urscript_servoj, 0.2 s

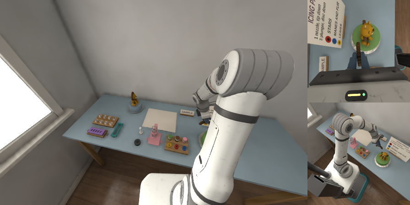R joints 14 18 122 -39 43 -68, 465 -198 219, -4 -44 -90, -100 9 0, 12. Torso joints 538. Base. Camera 8 152 778, 75 2 -66, 3 -100 0
servoj([0.2383, 0.3086, 2.1302, -0.6837, 0.7529, -1.1937])
rq_move(228)
set_torso([0.538])
set_base([0.000, 0.000, 0.0000])

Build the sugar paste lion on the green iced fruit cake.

servoj([0.3395, 0.3081, 2.1092, -0.6905, 0.7549, -1.2337])
rq_move(230)
set_base([0.000, 0.000, 0.0002])
